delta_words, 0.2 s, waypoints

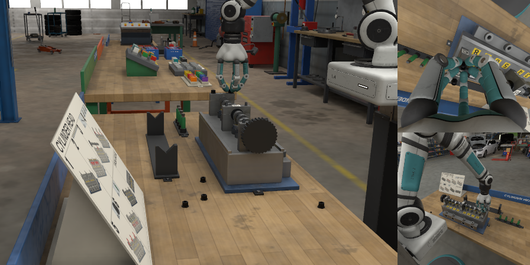R 113 270 1584, 0 100 0, -34 0 -94, 21, tips 0 -19 146, 18 -6 147, 11 15 146, -11 15 146, -18 -6 147. Base. Camera 466, 0 26 96, 100 -1 0

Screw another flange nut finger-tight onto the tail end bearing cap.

R near 1 ccw 26 close 1t500500500i500500499m499499500r501500500l499499500 B500500500
